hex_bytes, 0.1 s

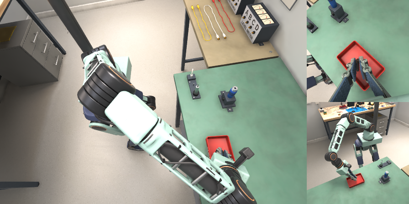R 197 644 99, 25 85 47, 88 0 -47, 10. Base. Camera 696, -9 88 46, 99 11 0

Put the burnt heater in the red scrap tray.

7E6807832800800800FFF800800800
